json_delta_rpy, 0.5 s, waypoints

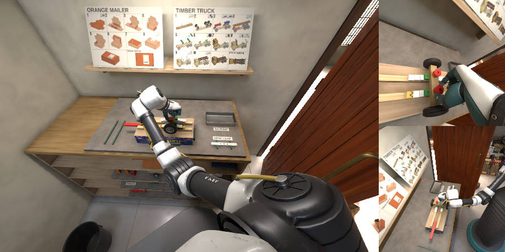R 571 -255 188, 0 1 -100, 41 -91 -1, 9, tips 16 29 124, 15 62 125, 6 43 72, -9 40 64, -21 39 58. Base. Head -33 46. Camera 62 -45 689, 59 -37 -72, -54 -84 0

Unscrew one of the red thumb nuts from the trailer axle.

{"arm": {"position": {"x": 1.5, "y": 0.1, "z": 0.5}, "rotation": {"roll": -0.3, "pitch": -0.2, "yaw": 66.2}, "grip": 0.00, "thumb": {"thumb_x": -1.5, "thumb_y": 15.6, "thumb_z": -4.2}, "index": {"index_x": 2.2, "index_y": -14.0, "index_z": -5.0}, "middle": {"middle_x": 0.1, "middle_y": 0.1, "middle_z": -4.7}, "ring": {"ring_x": 0.1, "ring_y": -0.1, "ring_z": -5.1}, "little": {"little_x": 0.3, "little_y": 0.0, "little_z": -3.7}}, "base": {"forward": 0.0, "left": 0.1, "turn_left": 0.0}}
